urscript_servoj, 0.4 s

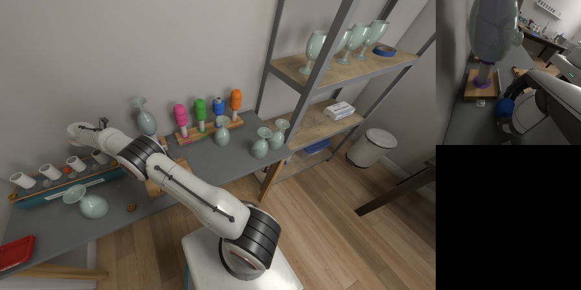R joints -34 67 45 -67 123 119, 667 260 27, 17 -10 -98, -51 -86 0, 56, tips 22 28 177, 34 104 178, 9 106 178, -14 57 94, -30 55 85. Torso joints 461. Base. Camera 12 125 763, 58 -28 -76, -44 -90 0
servoj([-0.5908, 1.1677, 0.7779, -1.1622, 2.1412, 2.0705])
rq_move(150)
set_thumb([0.022, 0.028, 0.177])
set_index([0.034, 0.104, 0.178])
set_middle([0.009, 0.106, 0.178])
set_ring([-0.014, 0.057, 0.094])
set_little([-0.030, 0.055, 0.085])
set_torso([0.461])
set_base([0.000, 0.000, 0.0000])

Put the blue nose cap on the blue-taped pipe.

servoj([-0.5913, 1.1656, 0.7789, -1.1622, 2.1422, 2.0697])
rq_move(188)
set_thumb([0.025, 0.071, 0.164])
set_index([0.031, 0.083, 0.173])
set_middle([0.009, 0.086, 0.172])
set_ring([-0.014, 0.057, 0.090])
set_little([-0.029, 0.055, 0.081])
set_base([0.000, 0.000, -0.0001])
